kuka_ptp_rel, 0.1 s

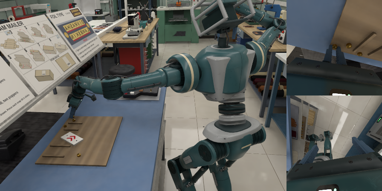R joints 149 66 -107 112 -53 115 -130, 312 -310 321, 0 0 -100, 0 -100 0, 110. L joints 83 90 -94 80 71 -66 -121, 392 688 23, 17 36 -92, -89 45 1, 14. Torso joints 317. Base. Camera -787 800 646, 82 -38 -43, -44 -90 -5

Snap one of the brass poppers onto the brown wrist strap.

L: PTP_REL {A1 0.28, A2 0.15, A3 0.37, A4 0.17, A5 -0.05, A6 -0.60, A7 -0.20}
L: GRIP(6.8)
